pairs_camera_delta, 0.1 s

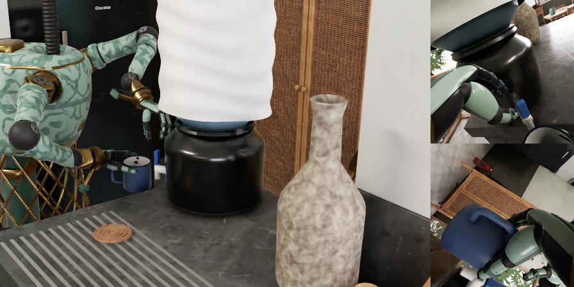R -233 64 1843, 94 27 20, -9 -38 92, 73, tips 12 -6 105, 17 79 105, 3 80 105. L -169 -20 1806, 2 99 -15, -88 9 47, 30, tips 13 -18 104, 18 -61 105, 3 -61 105. Camera 735, 1 -94 -34

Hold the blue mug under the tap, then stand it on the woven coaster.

R: position x=+14 y=+19 z=+18 rotation rx=-0.5 ry=+5.7 rz=+3.2 grip=-15 thumb thumb_x=+0 thumb_y=+26 thumb_z=+2 index index_x=-1 index_y=-19 index_z=+0 middle middle_x=+0 middle_y=-13 middle_z=-1 | L: position x=+0 y=+0 z=+0 rotation rx=+0.0 ry=+0.0 rz=+0.0 grip=+1 thumb thumb_x=+0 thumb_y=+0 thumb_z=+1 index index_x=+0 index_y=+0 index_z=+0 middle middle_x=+0 middle_y=-1 middle_z=+0
